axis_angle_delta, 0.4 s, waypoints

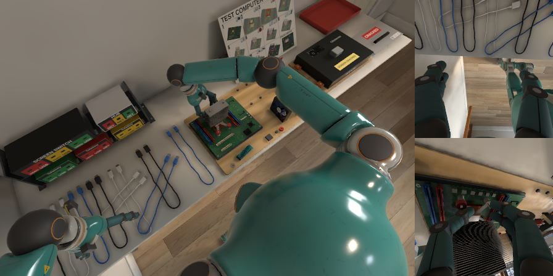R 544 -115 67, -25 -36 -90, 36 -89 26, 28, tips 0 -26 147, 12 19 147, -12 19 147. L 303 384 217, 0 0 -100, 0 -100 0, 126, tips 0 75 145, 12 -74 147, -12 -74 147. Base. Camera 133 149 795, 38 -21 -90, -58 -81 -5

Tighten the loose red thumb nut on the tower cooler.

right position: 0.0 3.4 0.1; rotation: 0.41 0.15 0.90 30.2; gripper: 2.7; thumb: 0.0 0.3 0.0; index: 0.0 0.0 0.0; middle: 0.0 0.0 0.0
left position: 0.0 0.0 0.0
base: 0.0 0.0 0.0
